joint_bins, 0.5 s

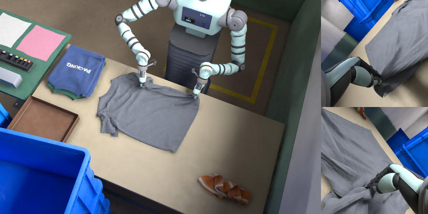R joints 40 54 -55 109 51 -69 69, 479 -187 857, 0 -1 -100, 96 28 -1, 0, tips 11 39 103, 17 36 103, 3 44 108. L joints 19 24 -26 120 42 -109 74, 441 154 883, 0 0 -100, -100 0 0, 0, tips 13 -32 105, 18 -44 106, 5 -43 103. Torso joints 294. Base. Camera 1520 261 2671, -45 -14 -88, -37 93 5

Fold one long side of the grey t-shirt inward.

128 120 127 114 123 134 126 0 128 128 128 128 128 128 128 128 128 128 128 128 128 128 128 128 0 128 128 128 128 128 128 128 128 128 128 128 128 128
